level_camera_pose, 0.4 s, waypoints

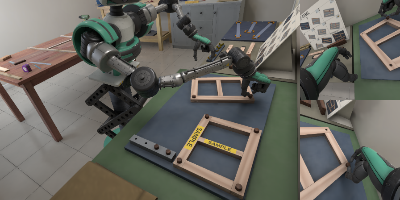R 360 471 641, 0 100 -1, 95 0 32, 8, tips 17 30 107, 18 61 109, 7 45 63, -10 43 56, -21 41 51. L 242 426 973, -3 98 -18, -98 1 21, 64, tips 15 -7 124, 24 -86 125, 7 -86 125, -10 -41 66, -21 -39 60. Base. Camera 519, -8 56 82, 99 13 0
R590618410500600499595500532008t500500500i500500500m500500500r500500500l500500500 L560607493497598482402501521064t500500500i500500500m500500500r500500500l500500500 B500500500

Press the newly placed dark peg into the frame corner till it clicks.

R585619408500600500595500532013t500496499i499506499m500499510r500498506l500498505 Lt501500500l500500499
